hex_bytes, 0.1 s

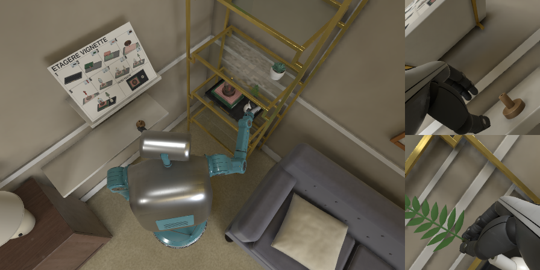R 420 1268 930, -15 -3 99, 97 17 15, 4, tips 14 34 125, 21 51 126, 4 56 125. L -301 1284 644, -47 66 58, 42 75 -51, 42, tips 15 -18 125, 21 -75 126, 4 -76 125. Base. Camera 2169, 5 89 44, 100 -5 0

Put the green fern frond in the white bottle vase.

7BE8117FD800800800FFF8008008008008008008008008008008008008008008008EC800800800800800800800800800800800800
